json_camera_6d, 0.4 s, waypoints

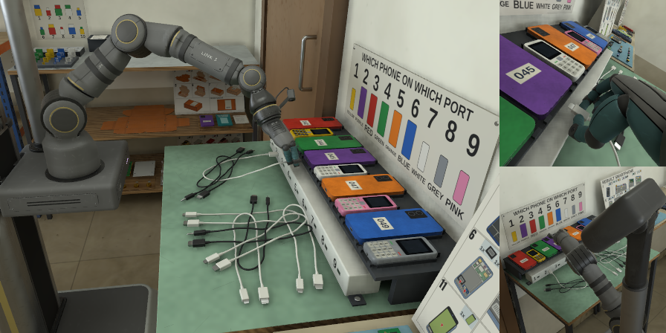R 104 -5 953, 34 80 49, 21 45 -87, 3, tips 14 27 90, 16 47 92, 6 38 53. Base. Camera 502, 1 -89 -46
{"arm": {"position": [0.104, -0.005, 0.953], "rotation": [0.918, -0.396, 0.015, 0.207, 0.445, -0.871], "gripper": 0.003, "thumb": [0.014, 0.027, 0.090], "index": [0.016, 0.047, 0.092], "middle": [0.006, 0.038, 0.053]}, "base": [0.000, 0.000, 0.000]}

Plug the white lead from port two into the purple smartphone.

{"arm": {"position": [0.112, -0.007, 0.954], "rotation": [0.938, -0.346, 0.025, 0.188, 0.448, -0.874], "gripper": 0.000, "thumb": [0.015, 0.032, 0.088], "index": [0.016, 0.043, 0.090], "middle": [0.006, 0.038, 0.055]}, "base": [0.000, 0.000, 0.000]}
